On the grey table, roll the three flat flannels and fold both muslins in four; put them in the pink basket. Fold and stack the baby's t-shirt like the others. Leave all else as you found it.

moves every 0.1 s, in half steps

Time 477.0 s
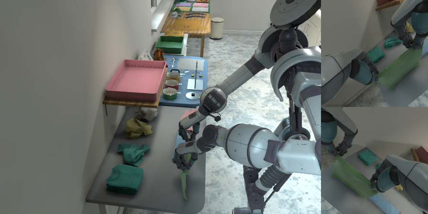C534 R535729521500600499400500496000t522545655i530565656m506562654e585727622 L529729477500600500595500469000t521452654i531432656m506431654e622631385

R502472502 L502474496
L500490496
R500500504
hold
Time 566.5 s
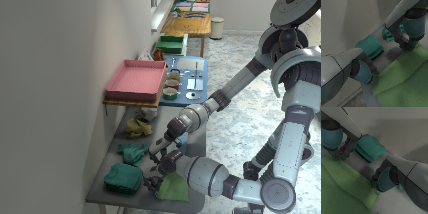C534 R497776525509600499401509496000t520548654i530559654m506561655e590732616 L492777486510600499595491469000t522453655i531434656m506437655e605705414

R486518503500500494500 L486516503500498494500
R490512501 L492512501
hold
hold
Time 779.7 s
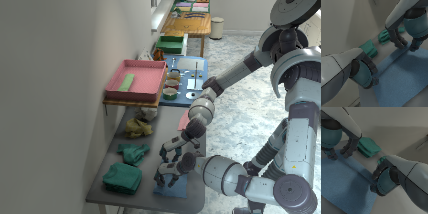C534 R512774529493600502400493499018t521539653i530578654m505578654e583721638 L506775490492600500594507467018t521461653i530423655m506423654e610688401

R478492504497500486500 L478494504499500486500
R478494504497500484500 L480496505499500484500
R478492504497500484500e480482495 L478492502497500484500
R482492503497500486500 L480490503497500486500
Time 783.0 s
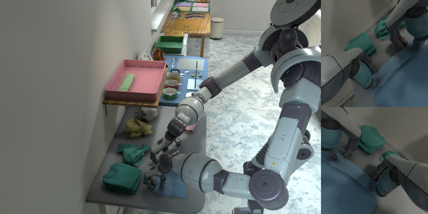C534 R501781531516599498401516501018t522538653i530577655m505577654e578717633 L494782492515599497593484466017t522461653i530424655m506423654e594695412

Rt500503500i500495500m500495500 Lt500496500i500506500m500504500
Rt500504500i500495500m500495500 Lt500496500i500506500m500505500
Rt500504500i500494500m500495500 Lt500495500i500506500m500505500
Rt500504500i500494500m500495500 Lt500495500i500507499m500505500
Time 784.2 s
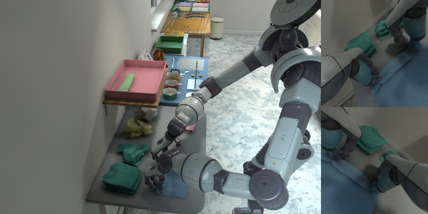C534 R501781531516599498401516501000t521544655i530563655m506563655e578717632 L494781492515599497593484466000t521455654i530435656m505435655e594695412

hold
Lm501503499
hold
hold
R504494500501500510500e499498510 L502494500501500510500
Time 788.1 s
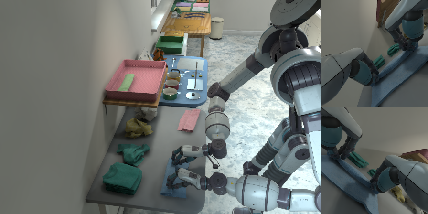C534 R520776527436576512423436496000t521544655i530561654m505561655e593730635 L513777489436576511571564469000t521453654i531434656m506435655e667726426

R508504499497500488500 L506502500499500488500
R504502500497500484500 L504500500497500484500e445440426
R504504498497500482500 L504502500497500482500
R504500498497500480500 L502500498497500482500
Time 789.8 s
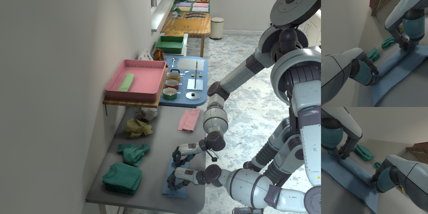C534 R523778527458591508409458498000t521544655i530561654m506561655e593729637 L516778488458591507585542467000t521453654i531434656m506435655e642702402

Rt501497498i500514500m500513500 Lt500506499i499491499m500489500
Rt501495499i500516500m500514500 Lt500508499i499486500m500489500
Rt500493500i500513499m500510500 Lt500509500i500490499
Rt500496500i500506500 Lt500504500i500497499
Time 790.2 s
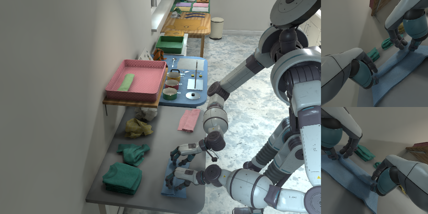C534 R523778527458591508409458498016t521540653i530576654m506576654e593729637 L516778488458591507585542467017t521460653i530422655m506423655e642702402

Rt500499500
Li500501500
hold
hold
R504498500497500492500 L502498500499500492500
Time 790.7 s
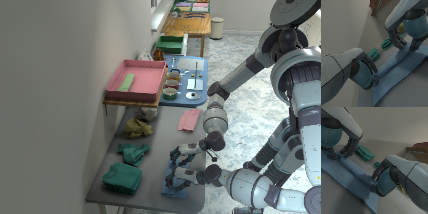C534 R523778527459591508409459498018t521539653i530578655m506578654e593729637 L516778488459591507585541467018t521462653i530423654m506423655e642702402

R506496500497500482500 L506496500497500482500
R506494500496500478500e492492503 L506492498496500478500
R506496498496500476500m500499500 L506496498496500476500
R504496500496500478500 L504496498496500476500
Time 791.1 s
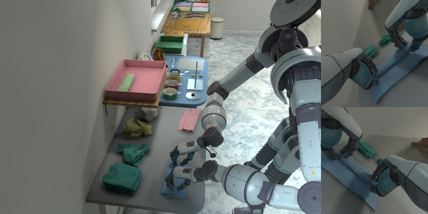C534 R525777527473596506404473499018t521539653i530577655m506577654e592728637 L518778488472596504590527466018t521462653i530423654m506423655e632693398

R504498500494500478500 L502496500496500478500
R502498500494500478500 L502498500496500478500
R500498500496500478500 L502498500496502478500
R498496500497500486500 L500496500497502486500
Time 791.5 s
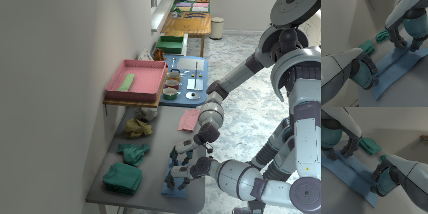C534 R526777527487599503401487500018t521539653i530577655m506577654e591728637 L519777488487599502593513465018t521462653i530423654m506423655e623686396

hold
R502500500 L502500500500500498500
hold
hold
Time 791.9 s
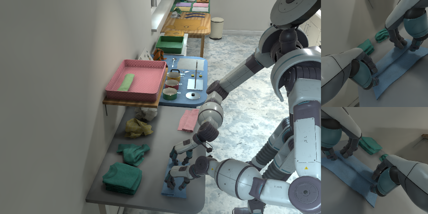C534 R526777526488599502401488500018t521539653i530577655m506577654e591728637 L519777488488599502593512465018t521462653i530423654m506423655e622685396

R500496500500500498500t500498500i500502500m500503500e492494499 L498496500500500498500t500502501i500497501m500497500
R500492500500500494500t500496500i500503500m500504500 L498490502500500496500t500503501
R498486500500500494500t500497500 L498486502500500494500t500503500i500497500m500497500
R500488500499500492500 L500488500499500492500
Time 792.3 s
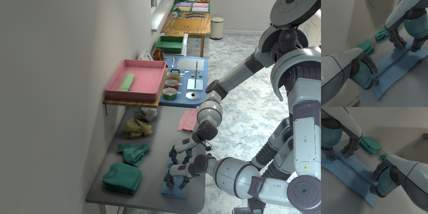C534 R526775526491600502400491500024t521535653i530580655m506581654e590727638 L519775488491600501593509465024t521465653i530420655m506419655e620684396

R500488500500500494500 L500488500499500492500
R498488500499500492500 L498488500497500492500
R488490501497500490500 L488490501497498490500
R476492504497500486500 L476492504497498488500e468500508
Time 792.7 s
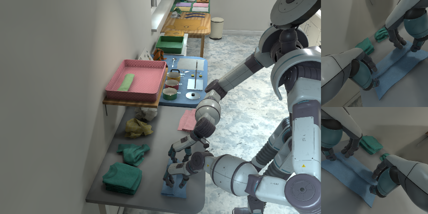C534 R525773527497600501400497500025t521535653i530580655m506581654e588726637 L518773488497600500594503466026t521465653i530419655m506419655e618683396

R470494506497500486500 L470494504497500486500e463504513
R468492506497500486500 L468492506497500486500
R470492506497500486500 L470494506499500484500
R472492504497500486500 L472492506499500486500
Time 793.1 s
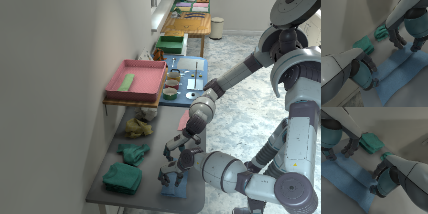C534 R519771528507600499400507500025t521535653i530580655m506581654e585723636 L512772489508600498594492466026t521465653i530419655m506419655e610685399

R482494503 L482494503
Re492492501 L494498502500500496500
R502500500500500500500
hold
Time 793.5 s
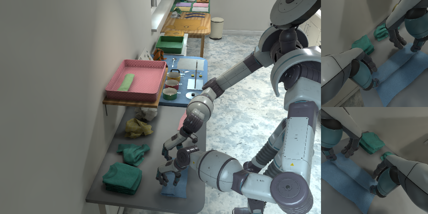C534 R518771528510599499401510500025t521535653i530580655m506581654e584722636 L511771489510599498593489466026t521465653i530419655m506419655e608686401

R500500500 L500500500
R490504503500500498500 L492504503500500498500
R480506505500500496500 L482506505498500496500
R476510506498500494500 L478510506498500496500
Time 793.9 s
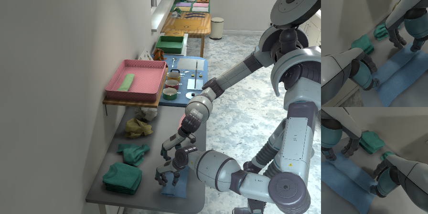C534 R516772528512599499401512500025t521535653i530580655m506581654e583722636 L509772490512599497593488466026t521465653i530419655m506419655e606687402

R478508506498500494500 L478508506500500496500
R478508507 L480510505500498496500
R480508505500500496500 L480508505500498496500
R486512505 L486512503498500496500
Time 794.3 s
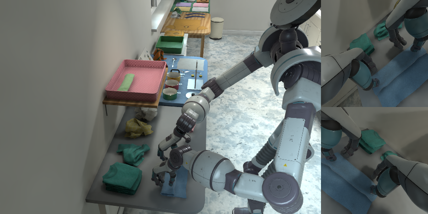C534 R512774530515599498401515500025t521535653i530580655m506581654e582721635 L505774491515599497593485466026t521465653i530419655m506419655e603691405

R492516503500500496500 L492516501
R498518500 L496518500500500498500
R498518500 L498518500
R500516500 L498514502500500498500
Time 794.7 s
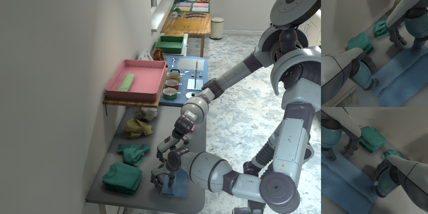C534 R511777530517599498401517500025t521535653i530580655m506581654e582721634 L504778491517599497593483466026t521465653i530419655m506419655e602693407

R500514500498500498500e498498502 L500514500
R500514500 L500512500
R498512502 L500512500
R500512500 L500512500
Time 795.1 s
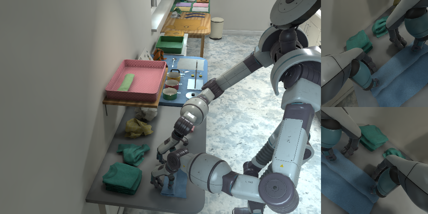C534 R511780530518598497402518500025t521535653i530580655m506581654e582721634 L504780491517598496593483466026t521465653i530419655m506419655e601694408

R500510500 L500512500500500498500
R500506498 L500508500
hold
R500500500
Lt500499500
hold
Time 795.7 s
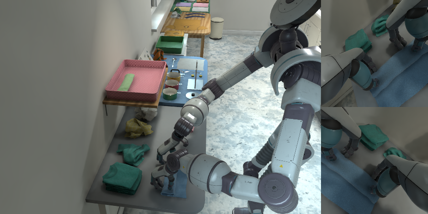C534 R511781530518598497402518500025t521535653i530580655m506581654e583722634 L504781491518598496592482466025t521465653i530419654m506419655e601695408

Lt501499500
hold
hold
R500498500
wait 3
Rt500503500i500496500m500497500 Lt500497500i500503500m500504500
Rt500505500i500495500m500496500 Lt500495500i500504500m500505500
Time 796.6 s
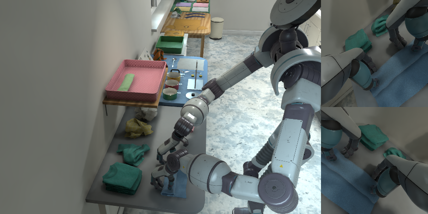C534 R511781530518598497402518500023t521536653i530580655m506580654e583722634 L504781491518598496592482466024t521464653i530420654m506420655e601695408

Ri500495500m500496500 Li500505500m500505500
Rt500504500i500495500m500496500 Lt500495500i500505500m500506500
Rt500504500i500495500m500496500 Lt500495500i500505500m500506500
Rt500504500i500494500m500496500 Lt500495500i500505500m500506500
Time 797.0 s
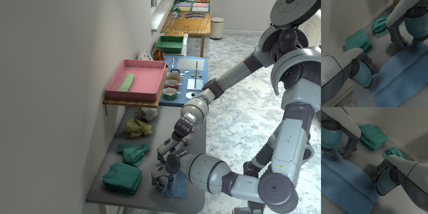C534 R511781530518598497402518500012t521541653i530573655m506575654e583722634 L504781491518598496592482466013t521460654i530426655m506427655e601695408

Rt500504500i500494500m500496500 Lt500494500i500505500m500506500
Rt500504500i500494499m500496500 Lt500493499i500505500m500506499
Rt500504500i500493499m500495500 Lt500492499i500506500m500507499
Rt500505500i500494500m500495500 Lt500497499i500507499m500507499
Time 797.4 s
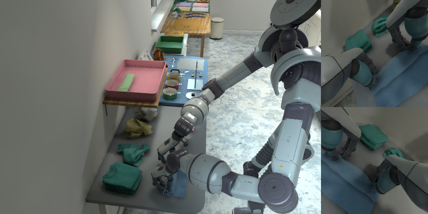C534 R511781530518598497402518500003t522545654i530567655m506570654e583722634 L504781491518598496592482466005t521458654i530430656m506433655e601695408

Rt500506500i500494499m500495500 Li500505499m500506499
Rt500507499i500494498m500495500 Lt500491498i500506498m500502499
Rt500503499i500496499m500495500 Lt501486497i499507498
Rt500506498m500499499 Lt501484496i499508497m500502498
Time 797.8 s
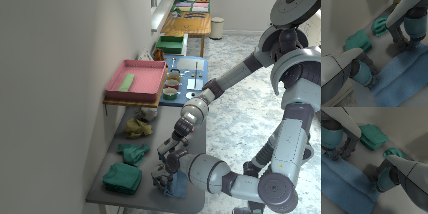C534 R511781530518598497402518500000t521546654i531566656m506564655e583722634 L504781491518598496592482466003t521458655i530433655m506436655e601695408

Rt500510498i499493498m500499499
Rt501514496i499491496m500498498 Li500508497
hold
Rt501513496i499490496
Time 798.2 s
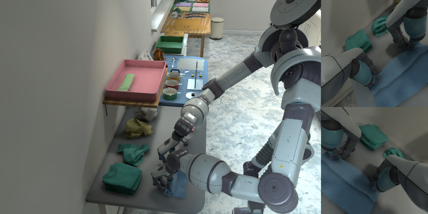C534 R511781530518598497402518500000t521548654i530566656m505565654e583722634 L504781491518598496592482466001t521457654i530434655m505436655e601695408

Rm501497499
Ri499489497
hold
hold
